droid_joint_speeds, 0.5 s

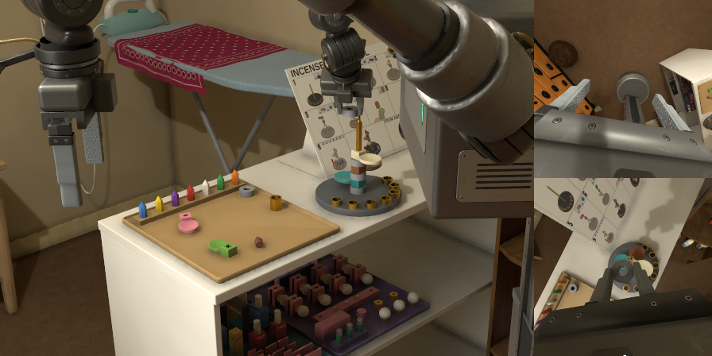R joints 67 102 -95 118 -81 -38 33, 177 -711 1021, -12 -55 -83, -98 21 0, 36. L joints 136 26 -129 91 -75 40 146, 548 285 1301, 0 0 -100, 0 -100 0, 110. Torso joints 874. Camera 310 1188 1688, 3 -91 -40, -100 -2 -3

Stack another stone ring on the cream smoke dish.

[-0.16, 0.10, 0.01, -0.10, 0.31, 0.01, -0.26, 0.76, 0.00, 0.00, 0.00, 0.00, 0.00, 0.00, 0.00, 0.00, 0.001]
